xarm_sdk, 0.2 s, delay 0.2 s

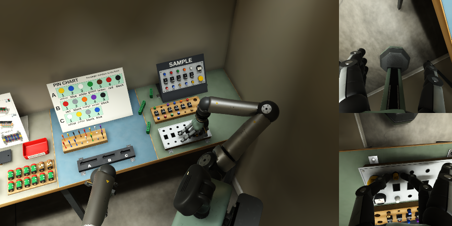R 222 -511 900, 7 5 -100, 75 65 9, 22, tips 0 -21 145, 23 100 132, 0 19 146, -23 99 132. L 484 22 947, 0 0 -100, 0 -100 0, 126, tips 0 76 145, 23 -74 147, 0 -74 147, -23 -74 147. Base. Camera 4 425 2385, 23 -55 -80, -92 -38 0
right.set_servo_cartesian([222.0, -510.9, 899.9, 175.1, 0.7, 130.9])
right.set_gripper_position(146)
right.move_thumb(0.0, -20.5, 144.8)
right.move_index(23.0, 99.5, 132.0)
right.move_middle(0.0, 18.8, 146.5)
right.move_ring(-23.0, 99.1, 132.4)
left.set_servo_cartesian([484.3, 21.7, 946.6, -179.9, 0.2, 0.0])
left.set_gripper_position(850)
left.move_thumb(0.0, 75.7, 144.9)
left.move_index(23.0, -74.0, 146.6)
left.move_middle(0.0, -74.0, 146.6)
left.move_ring(-23.0, -74.0, 146.6)
base.move(0.0, 0.0, 0.0)

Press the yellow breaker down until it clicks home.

right.set_servo_cartesian([230.9, -503.2, 919.6, 176.2, 0.3, 130.4])
right.set_gripper_position(144)
right.move_thumb(0.0, -20.4, 145.1)
right.move_index(23.0, 103.2, 128.4)
right.move_middle(0.0, 19.3, 146.6)
right.move_ring(-23.0, 102.9, 128.6)
base.move(-0.1, 0.1, 0.0)
